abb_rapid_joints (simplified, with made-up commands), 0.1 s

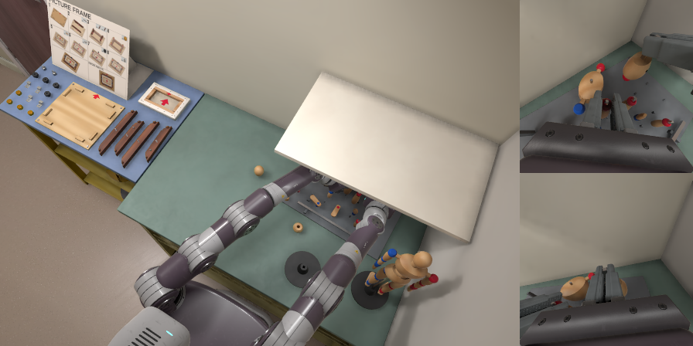R joints 12 12 66 38 -80 -9 -104, 712 -290 145, 91 -4 -40, -4 -100 1, 7. L joints -24 72 -9 37 -146 -38 -46, 700 -180 94, 48 -59 -65, -78 -63 0, 20. Torso joints 563. Base. Camera 57 -154 1284, 39 21 -90, 49 -87 0
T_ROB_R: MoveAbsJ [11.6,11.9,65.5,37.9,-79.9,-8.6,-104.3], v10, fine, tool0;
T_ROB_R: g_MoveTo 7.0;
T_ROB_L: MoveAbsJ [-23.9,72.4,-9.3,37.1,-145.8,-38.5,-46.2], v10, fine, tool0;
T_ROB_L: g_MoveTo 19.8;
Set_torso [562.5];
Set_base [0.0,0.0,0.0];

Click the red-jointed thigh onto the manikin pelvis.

T_ROB_R: MoveAbsJ [11.6,11.8,65.6,37.9,-79.9,-8.6,-104.3], v10, fine, tool0;
T_ROB_R: g_MoveTo 0.2;
T_ROB_L: MoveAbsJ [-23.8,72.6,-9.4,36.7,-146.0,-38.8,-46.1], v20, fine, tool0;
T_ROB_L: g_MoveTo 0.0;
Set_base [0.0,0.1,0.0];
